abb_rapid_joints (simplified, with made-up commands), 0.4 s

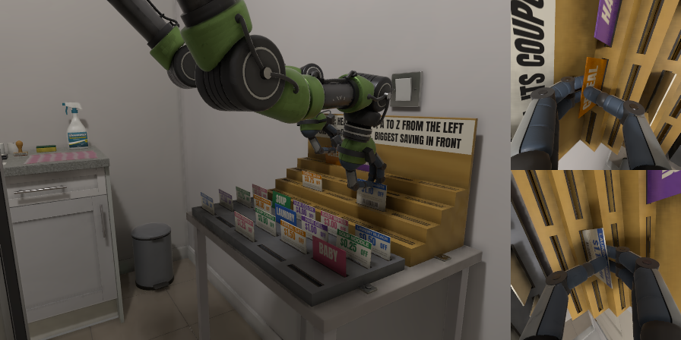R joints -10 24 69 11 -99 11, 664 -89 98, 53 14 -83, 85 -10 52, 0, tips 0 6 135, 12 18 147, -12 18 147. L joints -5 36 57 10 -96 5, 750 126 149, 58 -15 -80, -81 -9 -58, 0, tips 0 -8 135, 12 -19 146, -12 -19 146. Torso joints 791. Base. Camera 23 -637 305, 50 84 -20, 86 -51 -1
T_ROB_R: MoveAbsJ [-10.1,23.7,69.5,11.3,-98.9,11.2], v10, fine, tool0;
T_ROB_R: g_MoveTo 0.0;
T_ROB_R: Set_thumb [0.0,6.4,135.2];
T_ROB_R: Set_index [11.5,17.7,146.7];
T_ROB_R: Set_middle [-11.5,17.8,146.8];
T_ROB_L: MoveAbsJ [-5.4,36.4,56.5,10.1,-96.1,5.0], v10, fine, tool0;
T_ROB_L: g_MoveTo 0.0;
T_ROB_L: Set_thumb [0.0,-7.8,135.1];
T_ROB_L: Set_index [11.5,-18.9,146.3];
T_ROB_L: Set_middle [-11.5,-19.1,146.4];
Set_torso [791.4];
Set_base [0.0,0.0,0.0];

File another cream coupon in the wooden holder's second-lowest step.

T_ROB_R: MoveAbsJ [-10.1,23.8,66.8,11.3,-96.4,10.7], v40, fine, tool0;
T_ROB_R: Set_thumb [0.0,6.7,135.2];
T_ROB_R: Set_index [11.5,14.2,145.5];
T_ROB_R: Set_middle [-11.5,14.1,145.6];
T_ROB_L: MoveAbsJ [-5.4,36.5,55.3,10.1,-95.1,4.8], v20, fine, tool0;
T_ROB_L: Set_thumb [0.0,-9.5,134.1];
T_ROB_L: Set_index [11.5,-14.0,144.8];
T_ROB_L: Set_middle [-11.5,-14.7,145.0];
Set_base [-0.2,-0.1,0.0];
